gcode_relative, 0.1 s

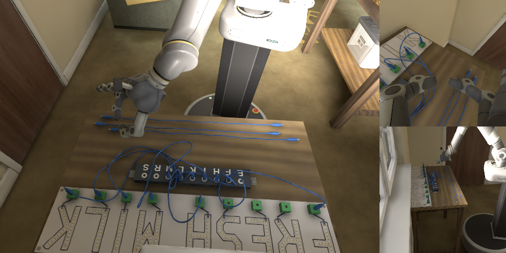R 610 -263 125, 48 -52 -71, -68 -73 7, 23, tips 0 -24 158, 30 125 157, 0 22 160, -30 125 157. Base. Camera 892 53 645, -54 -19 -82, -35 94 2

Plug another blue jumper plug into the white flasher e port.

G91 G1 X-3.5 Y-5.4 Z-3.0 A0.1 B0.4 C-1.8 S23.1
